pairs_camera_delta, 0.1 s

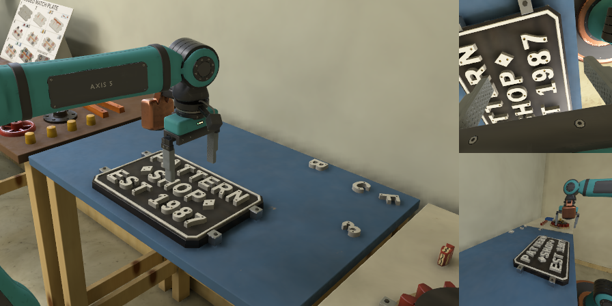R -80 27 1041, -4 89 44, -68 31 -67, 110. Camera 652, 4 -89 -44

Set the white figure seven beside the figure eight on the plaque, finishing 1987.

position x=+1 y=-15 z=-8 rotation rx=-0.1 ry=+0.0 rz=+0.1
